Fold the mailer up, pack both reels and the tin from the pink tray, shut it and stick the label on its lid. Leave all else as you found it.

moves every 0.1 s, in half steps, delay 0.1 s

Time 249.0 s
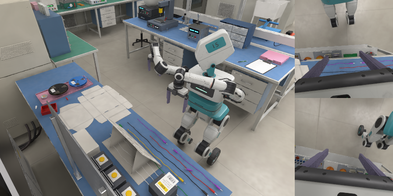C538 R519735648500600500571500429128e528679574 L552722509500600500571500430128e623667490

hold
R500494500 L500494500
R500482500e500482500 L500482500e500482500
R500466500e500464500 L500466500e500464500
R500454500e500456500 L500454500e500456500
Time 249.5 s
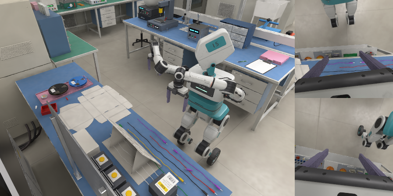C538 R519732648500600500571500429128e528678575 L551719509500600500571500430128e623666490

R500448500e502454502 L500448500e498456502
R500452500e500456502 L500452500e500456502
R500458500e500458500 L500458502e500458500
R500460500e500460500 L500460500e500460500
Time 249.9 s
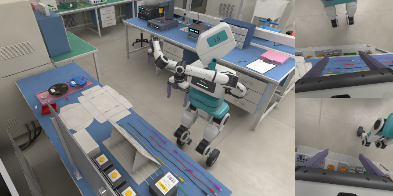C538 R519721648500600500571500429128e528667575 L552709509500600500571500429128e623656491

R500464500e500462500 L500464500e500462500
R500476500e498468498 L500476500e501464496
L500490500
hold
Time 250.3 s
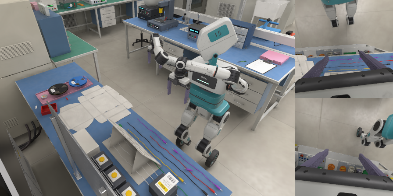C538 R519715648500600500571500429128e528659575 L552702509500600500571500430128e623647490

hold
hold
hold
R500498500 B500500499
B500500495
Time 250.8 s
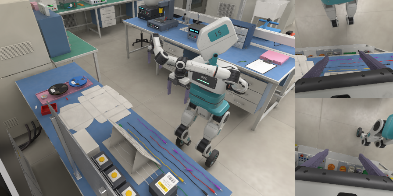C538 R519715648500600500571500429128e528659575 L552702509500600500571500430128e623647490

B500500489
B500500482
B500500474
R500500502 L498500500 B500500467
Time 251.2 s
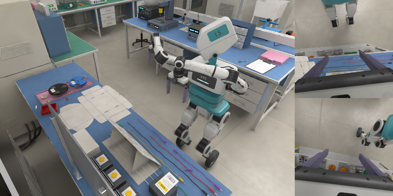C538 R522715653500600500568500427128e528659580 L549702513500600500568500427128e618647491

B500500461
B500500455
L500500502 B500500448
B500500443
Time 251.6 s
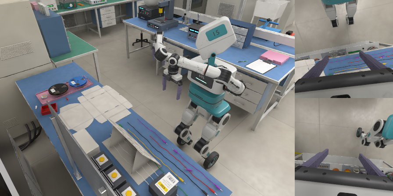C538 R532715667500600500558500418128e528659595 L540702524500600500558500419128e605647494

B500500438
R502500502 B500500434
B500500430
B500500426
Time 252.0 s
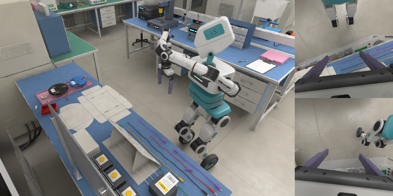C538 R548715683500600500543500410128e531659610 L532702541500600500543500410128e593647499

B500500423
B500500421
L500500502 B500500419
B500500418
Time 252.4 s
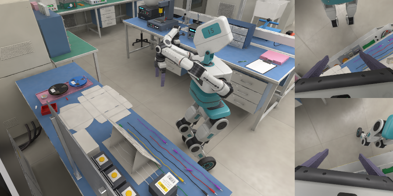C538 R573715700500600500521500402128e540659634 L524702566500600500521500402128e574647511

B500500418
B500500418
B500500418
B500500420
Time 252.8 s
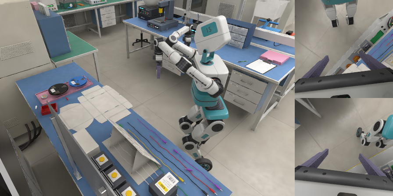C538 R609715712500600500493500400128e561658660 L524702598500600500493500400128e554647533

B500500422
B500500425
B500500428
B500500432
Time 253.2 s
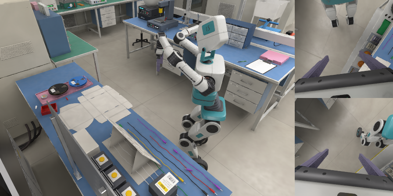C538 R636715715500600500472500404128e576658672 L530702620500600500472500404128e547647548

B500500436
B500500441
L498500498 B500500446
R498500500 B500500451
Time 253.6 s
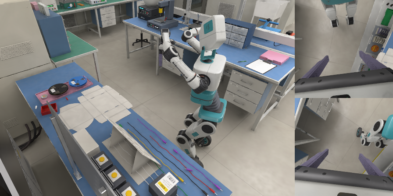C538 R665715711500600500452500413128e598658683 L540702642500600500452500412128e541647570

B500500458
B500500465
B500500471
B500500477
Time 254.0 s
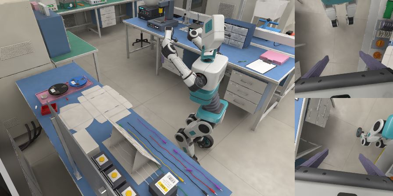C538 R679715706500600500442500418128e608659686 L547702652500600500442500418128e540647578

B500500485
R498500500 L500500498 B500500492
B501500498
B506500500
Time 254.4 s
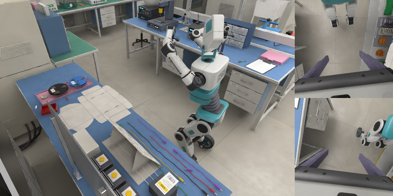C538 R685715704500600500438500422128e613659687 L551702656500600500438500422128e539647583

B513500501
B520500500
B526500500
L498500500 B532500500
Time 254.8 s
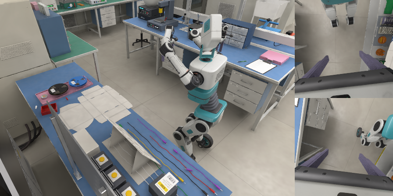C538 R681715707500600500438500421128e608659690 L547702659500600500438500421128e536647586

B537500500
B543500500
B548500500
B553500500
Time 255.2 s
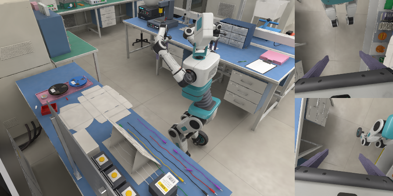C538 R666715719500600500438500421128e591659704 L532702671500600500438500421128e519647599

B557500500
B561500500
B564500500
B567500500
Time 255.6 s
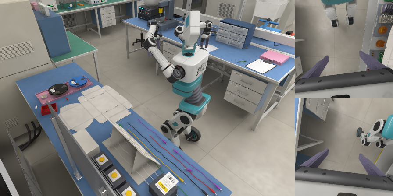C538 R646715735500600500438500421128e571659720 L511702687500600500438500421128e498647616

B569500500
B570500501
B571500501
B572500500
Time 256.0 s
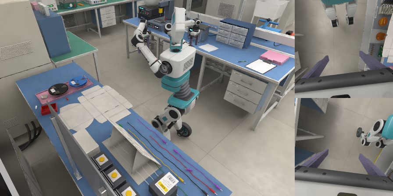C538 R624715752500600500438500421128e552659735 L490702703500600500438500421128e479647630

B571500500
B570500500
B569500500
B567500500
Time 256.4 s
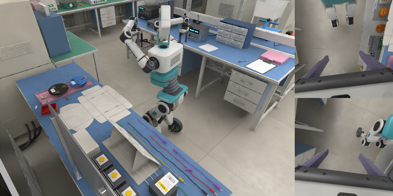C538 R600715771500600500438500421128e527659754 L465702723500600500438500421128e455647650

B563500500
B560500500
B556500500
B552500501
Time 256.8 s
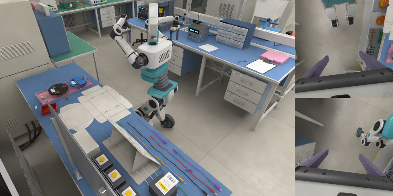C538 R577715789500600500438500421128e505659772 L443702741500600500438500421128e432647667

B548500501
B543500500
B536500500
B530500500
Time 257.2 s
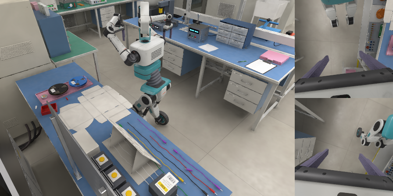C538 R560715802500600500438500421128e488659785 L426702754500600500438500421128e415647681

B525500500
B519500500
B512500500
hold
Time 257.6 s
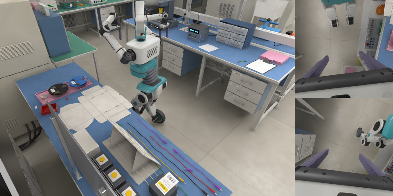C538 R551715809500600500438500421128e479659792 L417702761500600500438500421128e406647687

B501500503
B500500509
B500500517
B500500524
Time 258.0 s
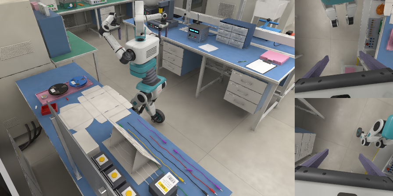C538 R549715811500600500439500421128e477659792 L415702761500600500439500421128e405647687

R498500500 B500500531
B500500538
L498500498 B500500545
B500500552
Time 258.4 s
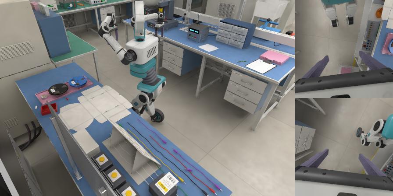C538 R537715815500600500447500415128e467659790 L409702752500600500447500415128e406647678

B500500557
B500500562
R498500500 B500500567
B500500571
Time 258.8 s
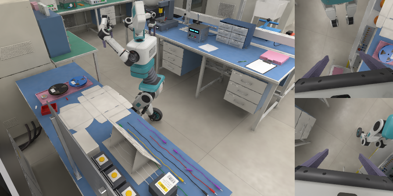C538 R515715819500600500462500407128e450659783 L399702736500600500462500407128e409647662

L500500498 B500500575
B500500578
B500500580
B500500581
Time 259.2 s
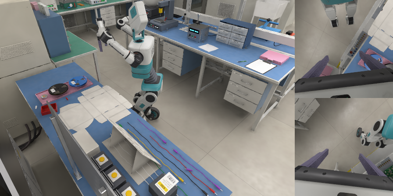C538 R484715820500600500484500401128e430659769 L391702711500600500485500401128e418647642

B500500582
B500500582
B500500581
B500500580
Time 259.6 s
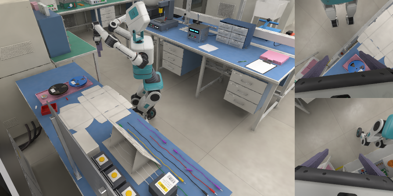C538 R452715812500600500510500400128e412659749 L389702684500600500510500400128e432647623

B500500578
B500500575
B500500572
B500500568
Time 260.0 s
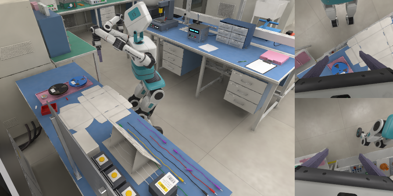C538 R421715795500600500536500407128e398659721 L394702654500600500536500407128e454647606

B500500564
B500500558
B500500553
L500500502 B500500547
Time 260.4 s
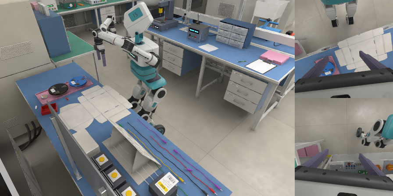C538 R403715778500600500553500415128e394659702 L403702635500600500553500415128e470647599

B500500540
R500500502 B500500533
L498500502 B500500526
B500500519
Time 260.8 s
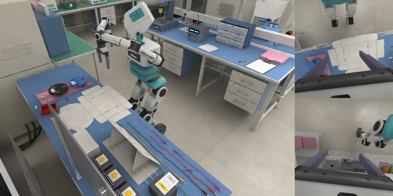C538 R393715766500600500563500422128e394659691 L410702624500600500563500422128e480647597

R502500502 B500500511
hold
hold
hold
